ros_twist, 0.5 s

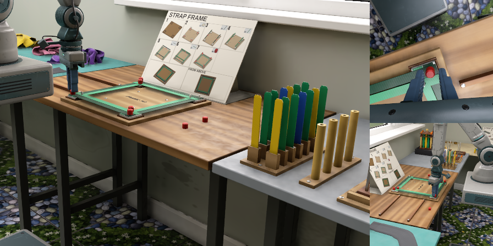R 355 46 47, 0 0 -100, 31 95 0, 24. Base. Camera -549 -1202 422, 73 62 -31, 65 -76 3

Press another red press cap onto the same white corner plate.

twist: {linear: {x: -0.003, y: 0.169, z: 0.051}, angular: {x: 0.00, y: 0.00, z: 0.00}}
gripper: {position: 0.030}
cmd_vel: {linear: {x: 0.000, y: 0.000}, angular: {z: 0.000}}
